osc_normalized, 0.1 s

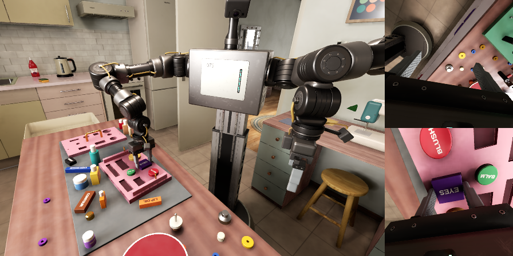R 410 -265 886, 0 0 -100, 95 -31 0, 55. L 451 330 1083, 0 0 -100, 100 0 0, 110. Base. Camera 947 266 1413, -80 -41 -43, -46 89 2

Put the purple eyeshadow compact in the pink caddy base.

[0.000, 0.000, 0.000, 0.000, 0.000, 0.000, -0.28, 0.000, 0.000, 0.000, 0.000, 0.000, 0.000, -1.00, 0.000, 0.000, 0.000]
